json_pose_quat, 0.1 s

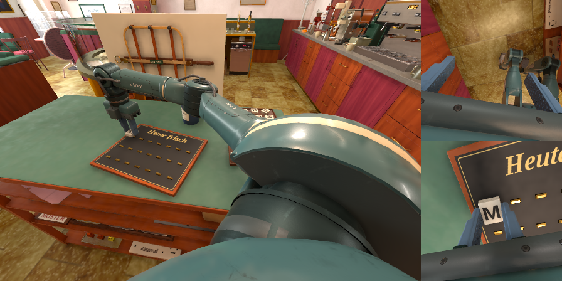R 614 -299 46, 0 1 -100, -97 -23 0, 30. L 309 349 190, 0 0 -100, 0 -100 0, 110. Base. Head -55 40. Camera 78 -70 412, 44 -63 -64, -82 -57 0
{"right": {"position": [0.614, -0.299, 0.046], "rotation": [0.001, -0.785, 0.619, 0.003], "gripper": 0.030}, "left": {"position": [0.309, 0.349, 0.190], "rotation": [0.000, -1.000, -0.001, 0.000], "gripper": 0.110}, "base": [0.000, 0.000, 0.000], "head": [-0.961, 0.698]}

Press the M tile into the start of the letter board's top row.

{"right": {"position": [0.614, -0.298, 0.036], "rotation": [0.001, -0.786, 0.618, 0.002], "gripper": 0.020}}
